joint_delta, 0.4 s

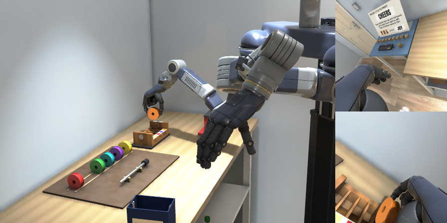R joints 86 43 -21 81 25 -85 -13, 299 -691 126, 0 0 -100, 68 -73 0, 33, tips 15 13 125, 15 77 125, 6 45 62, -10 43 56, -22 42 51. L joints -18 100 69 88 -64 -97 -65, 532 360 339, 0 0 -100, -100 0 0, 96, tips 15 12 123, 21 -106 124, 4 -106 125, -13 -107 122, -28 -104 102. Torso joints 577. Base. Camera 963 1092 682, -37 -89 -28, -92 39 -3

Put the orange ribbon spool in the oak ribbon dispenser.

R517504510471510517465485t501518498i502482497m500500500r500500500l500500500 B500500500
